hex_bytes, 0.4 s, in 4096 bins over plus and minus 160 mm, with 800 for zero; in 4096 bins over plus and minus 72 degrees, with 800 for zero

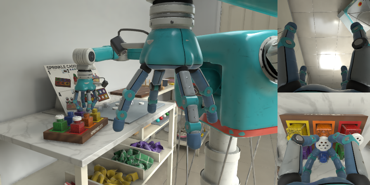R -219 229 865, 0 100 0, -86 0 -52, 28, tips 0 -21 122, 21 0 121, 0 20 122, -21 0 122. L 44 95 297, 0 100 0, -27 0 96, 126, tips 0 73 123, 73 0 123, 0 -73 123, -73 0 123. Base. Camera 335, 0 18 98, 100 -1 0

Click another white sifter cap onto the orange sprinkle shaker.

8078088D2800800800E4C800800800800800800800800800800800800800800800800800800000800800800800800800800800800800800800800800800
